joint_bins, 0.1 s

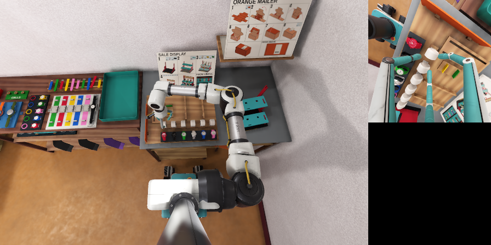R joints 81 8 -98 85 -98 81 -103, 442 124 126, -1 -1 -100, 100 2 -1, 53, tips 0 -33 200, 29 17 200, -28 16 199. Torso joints 456. Base. Camera 37 -3 1155, 36 -1 -93, -2 -100 0

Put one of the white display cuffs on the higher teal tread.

127 128 128 127 128 127 127 77 128 128 128 128 128 128 128 128 128 128 128 128 128
